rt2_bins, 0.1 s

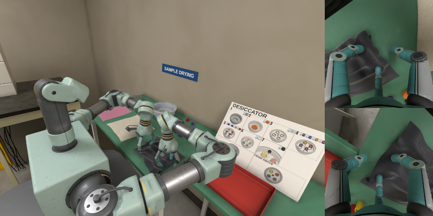R 418 -68 18, 1 -13 -99, -5 99 -14, 66, tips 0 -39 146, 33 21 147, -37 24 147. L 405 141 19, -1 13 -99, -5 99 13, 70, tips 0 39 146, 39 -25 147, -37 -23 147. Base. Camera -9 -484 616, 60 67 -44, 76 -65 3

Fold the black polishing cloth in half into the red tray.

0 128 128 128 128 128 128 125 128 128 128 129 127 128 129 126 128 128 128 128 128 128 128 131 128 128 128 128 129 128 128 128 128 128 128 128
